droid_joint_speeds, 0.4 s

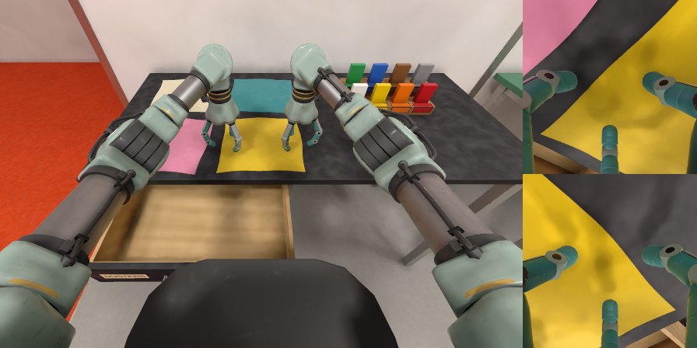R joints 76 5 -53 43 100 -128 -122, 658 -111 826, 0 0 -100, -95 -30 0, 69, tips 0 -42 146, 37 21 146, -37 22 146. L joints 76 5 -52 45 100 -130 -120, 654 109 825, 0 0 -100, 96 -29 0, 70, tips 0 43 146, 38 -21 147, -37 -21 147. Torso joints 266. Base. Head 0 49. Camera 106 0 1298, 66 0 -75, 0 -100 0

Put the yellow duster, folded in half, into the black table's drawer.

[0.01, 0.03, 0.04, -0.02, -0.01, -0.02, -0.41, 0.52, 0.000, 0.000, 0.000, 0.000, 0.000, 0.000, 0.002, -0.003, 0.002, 0.00, 0.03, 0.03, 0.02, 0.00, -0.03, -0.37, 0.52, 0.000, -0.002, 0.003, -0.002, 0.000, 0.000, 0.000, 0.000, 0.000, 0.000, 0.000, 0.000, 0.000, 0.00, 0.00]
